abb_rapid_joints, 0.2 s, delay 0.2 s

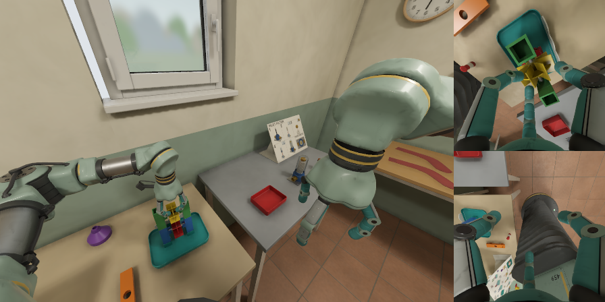R joints 114 35 -78 124 -102 123 33, 345 -126 409, 2 0 -100, -95 -31 -2, 104, tips 0 -60 147, 52 30 146, -52 30 147. L joints 87 56 -85 115 -134 117 63, 451 298 215, 3 7 -100, 73 68 7, 46, tips 0 55 147, 17 -10 147, -16 -9 147. Torso joints 407. Base. Head 12 30. Camera 115 19 687, 85 17 -50, 20 -98 0
T_ROB_R: MoveAbsJ [114.4,34.8,-78.3,123.6,-102.4,122.6,32.9], vmax, fine, tool0;
T_ROB_R: g_MoveTo 103.7;
T_ROB_R: Set_thumb [0.0,-59.9,146.5];
T_ROB_R: Set_index [51.9,30.1,146.4];
T_ROB_R: Set_middle [-51.7,29.8,146.6];
T_ROB_L: MoveAbsJ [86.8,55.8,-85.4,114.8,-133.7,116.9,62.7], vmax, fine, tool0;
T_ROB_L: g_MoveTo 45.7;
T_ROB_L: Set_thumb [0.0,54.6,146.6];
T_ROB_L: Set_index [16.5,-9.6,146.9];
T_ROB_L: Set_middle [-16.4,-9.3,146.6];
Set_torso [406.8];
Set_base [0.0,0.0,0.0];
Set_head [11.5,29.7];

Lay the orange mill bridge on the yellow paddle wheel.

T_ROB_R: Set_thumb [0.0,-60.5,146.6];
T_ROB_R: Set_index [51.9,30.2,146.3];
T_ROB_R: Set_middle [-51.9,29.8,146.5];
T_ROB_L: MoveAbsJ [92.0,55.7,-85.1,114.5,-131.7,121.4,60.1], vmax, fine, tool0;
T_ROB_L: g_MoveTo 46.1;
T_ROB_L: Set_thumb [0.0,55.1,146.6];
T_ROB_L: Set_index [16.9,-9.8,147.1];
T_ROB_L: Set_middle [-16.2,-9.3,147.1];
Set_base [0.1,-0.1,0.0];
Set_head [11.6,29.7];
